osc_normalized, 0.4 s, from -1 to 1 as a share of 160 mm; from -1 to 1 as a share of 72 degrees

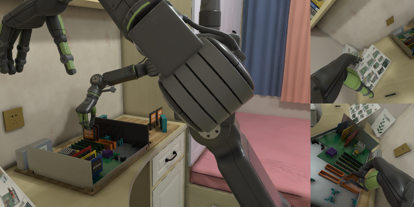R 582 -224 112, -1 2 -100, 19 98 1, 7, tips 15 36 124, 24 57 125, 7 58 125, -10 42 56, -22 42 51. L 284 429 473, 0 -2 -100, -100 0 0, 96, tips 15 12 123, 21 -106 124, 4 -106 125, -13 -107 122, -28 -104 102. Base. Camera -54 852 531, 27 -93 -25, -96 -28 -1

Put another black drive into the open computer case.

[-0.038, -0.062, 0.149, -0.002, 0.002, -0.037, 0.80, 0.000, -0.008, 0.001, 0.000, 0.008, 0.000, 0.000, 0.007, 0.000, 0.003, -0.014, 0.026, -0.001, -0.011, 0.021, 0.000, 0.000, 0.000, 0.000, 0.000, 0.000, -1.00, 0.000, 0.000, 0.000, 0.000, 0.000, 0.000, 0.000, 0.000, 0.000, 0.000, 0.000, 0.000, 0.000, 0.000, 0.000, 0.000, 0.000, 0.000]
